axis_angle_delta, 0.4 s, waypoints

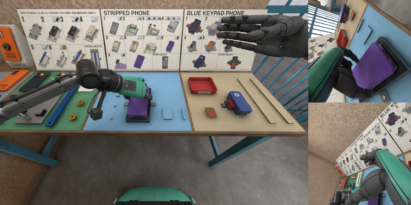R 453 -178 1137, 0 100 -1, 100 0 -10, 96, tips 15 -12 123, 21 106 124, 4 106 125, -13 107 122, -28 104 102. L 494 62 866, 47 -1 -88, 2 100 0, 50, tips 13 -1 125, 15 -87 124, 6 -44 63, -10 -42 56, -22 -42 51. Base. Head 0 38. Camera 174 0 1220, 64 0 -76, 0 -100 0

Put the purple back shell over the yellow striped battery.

right position: 0.0 0.0 0.0; thumb: 0.0 0.0 0.0
left position: 0.0 0.0 -0.4; rotation: 0.42 0.05 0.91 1.3; gripper: 3.5; thumb: 0.0 -0.8 0.1; index: 0.0 0.8 0.0; middle: 0.0 0.0 0.0; ring: 0.0 0.0 0.0; little: 0.0 0.0 0.0
base: 0.0 0.0 0.0
